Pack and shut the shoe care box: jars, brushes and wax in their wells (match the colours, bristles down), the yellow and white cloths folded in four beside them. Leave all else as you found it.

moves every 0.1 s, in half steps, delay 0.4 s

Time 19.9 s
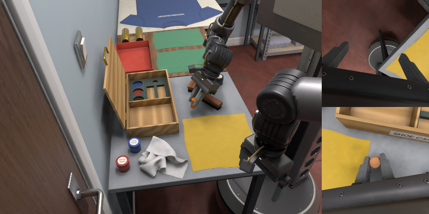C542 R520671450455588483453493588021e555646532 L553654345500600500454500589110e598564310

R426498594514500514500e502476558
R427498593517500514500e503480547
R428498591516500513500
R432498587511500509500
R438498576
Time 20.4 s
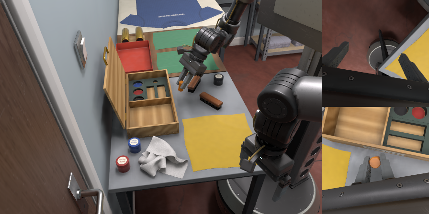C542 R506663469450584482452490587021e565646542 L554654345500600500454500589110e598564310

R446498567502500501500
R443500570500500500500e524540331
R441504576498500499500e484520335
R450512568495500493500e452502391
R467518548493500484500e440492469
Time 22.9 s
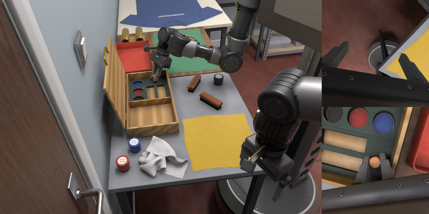C542 R479680505464591478449500586021e564651496 L554654345500600500454500589110e598564310

R500500500500500500510
R500500500500500500508
hold
hold
R498488506503500503500
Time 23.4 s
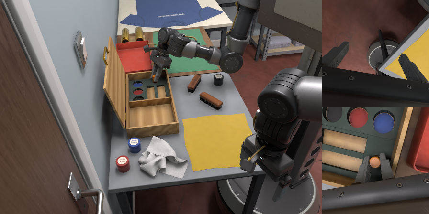C542 R479680505464591479449500586021e564651496 L554654345500600500454500589110e598564310

R499468504511500509500
R499454504517500517500
R503458500522500523500
R500454490520504524500
R500444472514508521500e499490644
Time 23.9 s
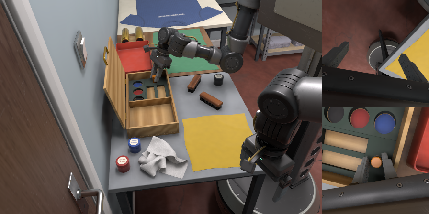C542 R478679505462591480449498586029e565652496 L554654345500600500454500589110e598564310

R498450452506512515500
R500474436501514511500
R500492428498516509500
R502498419497518507500
R502500412499522504500
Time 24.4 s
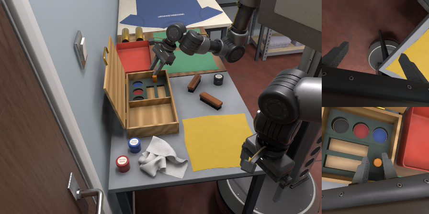C542 R478666501446584496455475586029e570652520 L554654345500600500454500589110e598564310

R502500409499526502500
R499498399496528502500
R500496389493530502500
R498496382490530502500
R499496381489528501500
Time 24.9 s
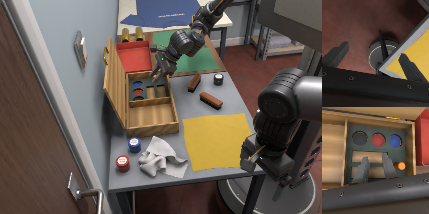C542 R478664482440580507472472592029e540632549 L554654345500600500454500589110e598564310

R499498383485528503500
R501498382481528505500
R501498385475528505500
R501498388472526506500
R500500392469524506500
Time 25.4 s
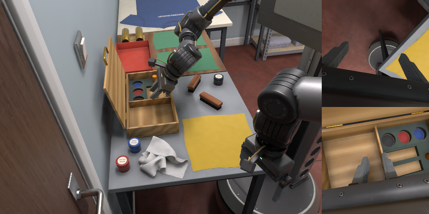C542 R478664454442580516498478598029e521628524 L554654345500600500454500589110e598564310

R499500396468522508500
R493500404467522509500
R485502411467522509500
R467508427465522508500
R450512444468520508500
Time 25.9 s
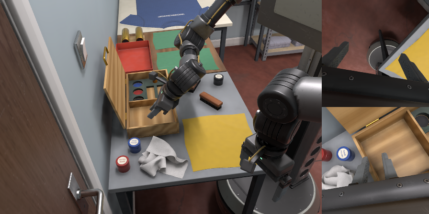C542 R478664425442580512522501598029e520628496 L554654345500600500454500589110e598564310

R443516469476518498500
R446514484483514489500
R467510496490508490500
R486504501
hold
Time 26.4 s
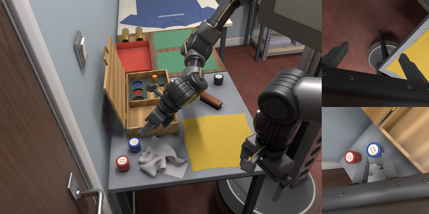C542 R471666406438578502540529587029e526627478 L554654345500600500454500589110e598564310

hold
R499500502
R497504500498500506540
R497512500493500515540
R496520502491498511540
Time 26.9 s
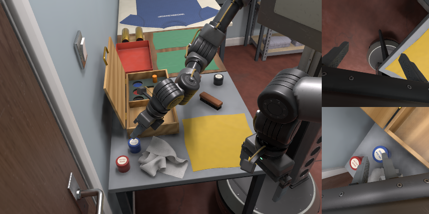C542 R465668405443582501546531583029e529628472 L554654345500600500454500589110e598564310

R496522502496498492540
R496522502501498473528
R494526501504498467500
R493534502506498467500
R492536504508500471500
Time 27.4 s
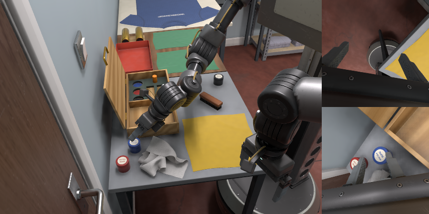C542 R464671405438579497543537582051e530630475 L554654345500600500454500589110e598564310

R492534504510500472500
R492530504511500473500
R494518501510500478500
R500508500
hold
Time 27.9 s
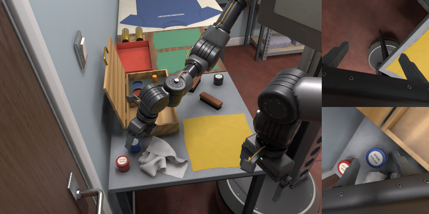C542 R462679406462592501551520584072e533627465 L554654345500600500454500589110e598564310

hold
R499498502
R500500500500500500460
R498500499500500500460
R500500500500500500460
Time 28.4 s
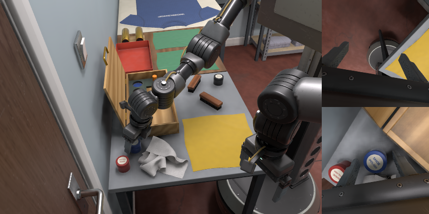C542 R462682406473596507553509585072e529618457 L554654345500600500454500589110e598564310

hold
hold
hold
hold
R500500500500500500460
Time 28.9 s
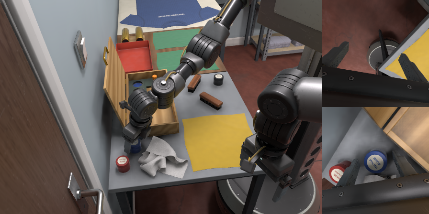C542 R462682406473596507553509585072e529617457 L554654345500600500454500589110e598564310

R500500500500500500490
R500500500500500500490
R500496500499500502490
R497482500496500512500
R497468500493500525500
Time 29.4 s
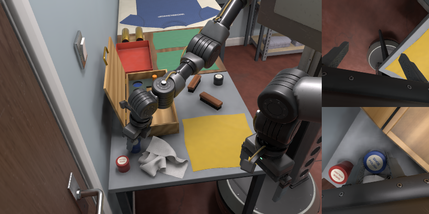C542 R462682406473596507553509585046e529618457 L554654345500600500454500589110e598564310

R502464501491500534500
R504464501489500535500
R503464500491500534500
R503462500492500529500
R519450502496500515500
R537436505498502499500
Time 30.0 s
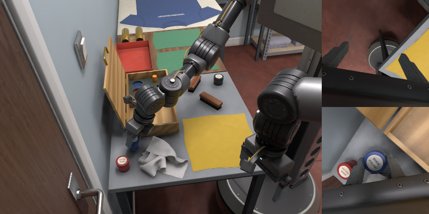C542 R461677406460591502551520584045e532625464 L554654345500600500454500589110e598564310

R559448509500504490500
R568476521501506486500
R552496553501508480500
R527500584499510476500
R501500607499510476500
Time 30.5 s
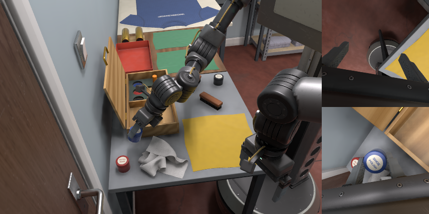C542 R465665406444583497546534582046e529629475 L554654345500600500454500589110e598564310

R485500611499508476500
R475500614498508480500
R475502611497508487500
R476500612497510495500
R476500612498510499500
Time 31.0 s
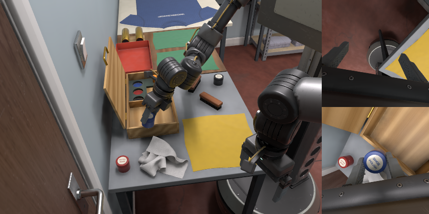C542 R476662421458591500556526579045e529633487 L554654345500600500454500589110e598564310

R475500614500510503500
R475500614503510503500
R475500614507510503500
R476500612512510504500
R476500612513510503500
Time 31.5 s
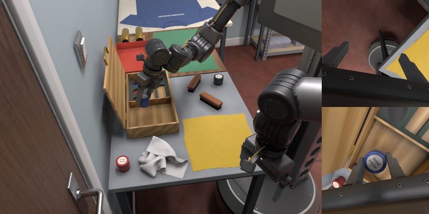C542 R469662450467594499564523574045e532638503 L554654345500600500454500589110e598564310

R475498614513510500500
R476500615511510496500
R477504608509510495500
R483526584508508493500
R489544558506506492500
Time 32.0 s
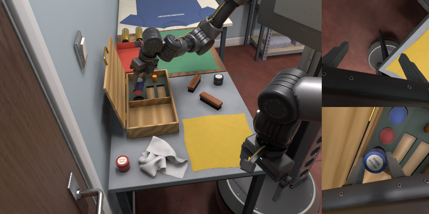C542 R463662478464593508569520569045e534639520 L554654345500600500454500589110e598564310

R493548531505504481500
R498538509504502473500
R500520497502500478500
R501506498502498491500
hold
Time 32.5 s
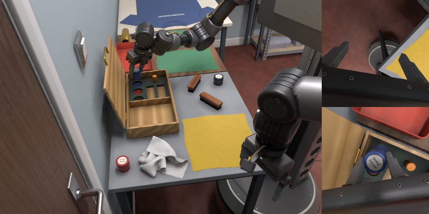C542 R458667503470594518575511565045e536639527 L554653345500600500454500589110e598564310

hold
hold
R500514497
R499526494499502502500
R501528496
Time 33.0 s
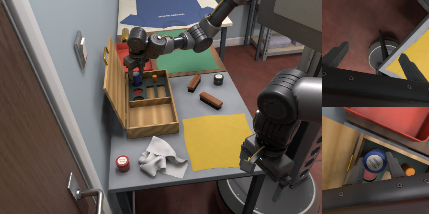C542 R458672504483597520576499565045e533638522 L554654345500600500454500589110e598564310

R500522500
R502518501
R502518501
R501512498
hold
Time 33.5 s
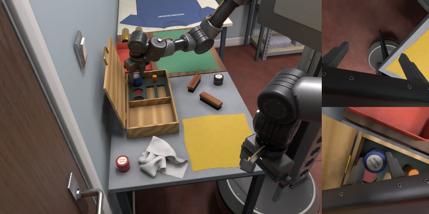C542 R458676503483597520576500565045e535639520 L554654345500600500454500589110e598564310

hold
hold
R502504501500500497510
R502504501500500497507
hold
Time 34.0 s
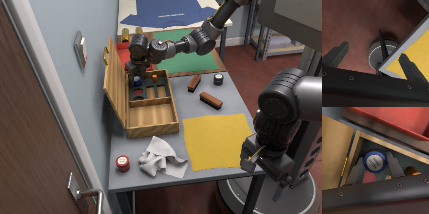C542 R458680503482596520576501565045e536640519 L554654345500600500454500589110e598564310

hold
R500488500499500504500
R500466500496500512500
R501444498497498513500
R502428494501498511500
R504432473505490509500
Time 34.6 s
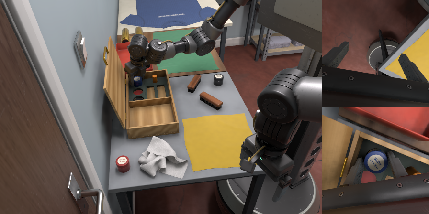C542 R458680503483597520576500565052e536640519 L554654345500600500454500589110e598564310

R509454438508480512500
R515478412511470512500
R518492399511466512500
R520498393509464508500
R520500390507464503500
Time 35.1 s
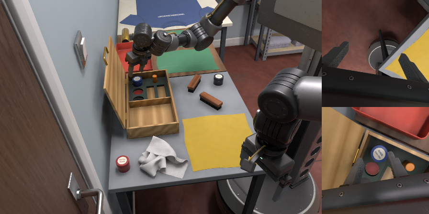C542 R458665499472594519572508569052e535638526 L554653345500600500454500589110e598564310

R520500387506462502500
R520498387504462501500
R521498388501462498500
R521498388500462497500
R522498387500460500500
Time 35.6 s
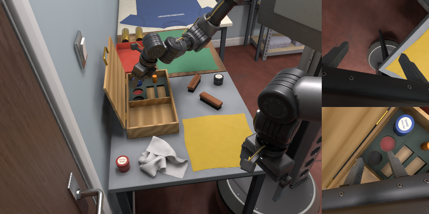C542 R463664473460590517548505587052e531636521 L554653345500600500454500589110e598564310

R522498387499462502500
R521498388497462503500
R521498388498462506500
R521500391498464512500
R522500394497464516500
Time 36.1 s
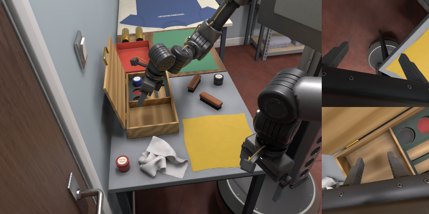C542 R469663444456590504516503599052e531638505 L554654345500600500454500589110e598564310

R515500399496464517500
R508502408496466517500
R493508417498468519500
R478512426496468520500
R460516434495468522500
